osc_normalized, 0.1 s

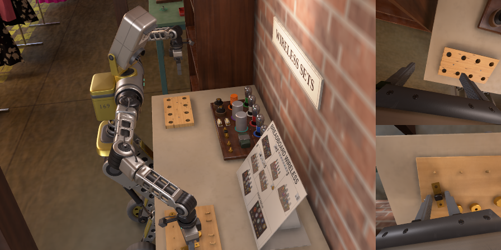R 242 -701 23, 0 0 -100, -21 98 0, 32. L 290 370 192, 0 0 -100, 0 -100 0, 110. Base. Camera 241 -1636 1216, 3 82 -58, 99 -9 -7

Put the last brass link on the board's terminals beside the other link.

[0.001, -0.001, -0.002, 0.000, 0.000, 0.000, 0.85, 0.000, 0.000, 0.000, 0.000, 0.000, 0.000, -1.00, 0.000, 0.000, 0.000]
